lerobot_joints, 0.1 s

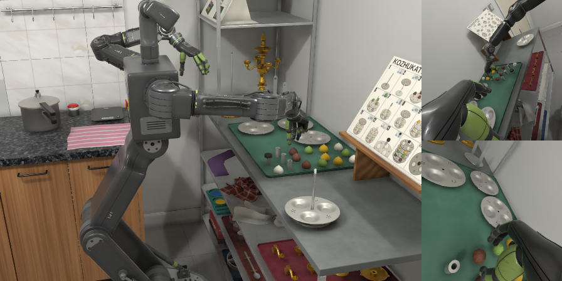R joints 84 10 -99 66 79 -43 16, 594 59 76, 0 -1 -100, 70 71 -1, 48, tips 15 15 124, 24 78 126, 6 78 125, -10 40 66, -21 39 60. L joints 78 129 -54 134 140 -64 -36, 232 345 313, 11 -11 -99, -72 67 -16, 96, tips 15 12 123, 21 -106 124, 4 -106 125, -13 -107 122, -28 -104 102. Torso joints 457. Base. Camera -121 -1633 800, 20 91 -37, 98 -22 -1
{"right_j1.pos": 84.3, "right_j2.pos": 9.9, "right_j3.pos": -98.8, "right_j4.pos": 65.7, "right_j5.pos": 78.8, "right_j6.pos": -43.1, "right_j7.pos": 16.1, "right_grip.pos": 50, "right_thumb_x.pos": 15.0, "right_thumb_y.pos": 15.1, "right_thumb_z.pos": 124.3, "right_index_x.pos": 24.0, "right_index_y.pos": 78.0, "right_index_z.pos": 125.6, "right_middle_x.pos": 6.4, "right_middle_y.pos": 78.3, "right_middle_z.pos": 125.3, "right_ring_x.pos": -9.8, "right_ring_y.pos": 40.4, "right_ring_z.pos": 66.3, "right_little_x.pos": -21.1, "right_little_y.pos": 38.9, "right_little_z.pos": 59.7, "left_j1.pos": 78.0, "left_j2.pos": 129.0, "left_j3.pos": -54.4, "left_j4.pos": 133.7, "left_j5.pos": 140.0, "left_j6.pos": -64.3, "left_j7.pos": -36.0, "left_grip.pos": 100, "left_thumb_x.pos": 15.0, "left_thumb_y.pos": 12.0, "left_thumb_z.pos": 123.1, "left_index_x.pos": 21.1, "left_index_y.pos": -105.7, "left_index_z.pos": 124.2, "left_middle_x.pos": 4.0, "left_middle_y.pos": -106.2, "left_middle_z.pos": 125.3, "left_ring_x.pos": -12.5, "left_ring_y.pos": -106.9, "left_ring_z.pos": 121.5, "left_little_x.pos": -28.1, "left_little_y.pos": -104.4, "left_little_z.pos": 102.2, "t1.pos": 456.9, "forward.pos": 0.0, "left.pos": 0.0, "turn_left.pos": 0.0}

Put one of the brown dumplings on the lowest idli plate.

{"right_j1.pos": 83.2, "right_j2.pos": 8.6, "right_j3.pos": -98.9, "right_j4.pos": 64.0, "right_j5.pos": 76.8, "right_j6.pos": -41.4, "right_j7.pos": 18.4, "right_grip.pos": 50, "right_thumb_x.pos": 15.1, "right_thumb_y.pos": 14.8, "right_thumb_z.pos": 124.2, "right_index_x.pos": 24.0, "right_index_y.pos": 78.0, "right_index_z.pos": 125.6, "right_middle_x.pos": 6.3, "right_middle_y.pos": 78.4, "right_middle_z.pos": 125.2, "right_ring_x.pos": -9.8, "right_ring_y.pos": 39.8, "right_ring_z.pos": 65.6, "right_little_x.pos": -20.9, "right_little_y.pos": 38.8, "right_little_z.pos": 59.7, "left_j1.pos": 78.0, "left_j2.pos": 129.0, "left_j3.pos": -54.2, "left_j4.pos": 133.7, "left_j5.pos": 140.1, "left_j6.pos": -64.4, "left_j7.pos": -35.9, "left_grip.pos": 100, "left_thumb_x.pos": 15.0, "left_thumb_y.pos": 12.0, "left_thumb_z.pos": 123.1, "left_index_x.pos": 21.1, "left_index_y.pos": -105.6, "left_index_z.pos": 124.2, "left_middle_x.pos": 4.0, "left_middle_y.pos": -106.2, "left_middle_z.pos": 125.3, "left_ring_x.pos": -12.6, "left_ring_y.pos": -106.9, "left_ring_z.pos": 121.5, "left_little_x.pos": -28.2, "left_little_y.pos": -104.3, "left_little_z.pos": 102.2, "t1.pos": 456.6, "forward.pos": 0.0, "left.pos": -0.1, "turn_left.pos": 0.0}
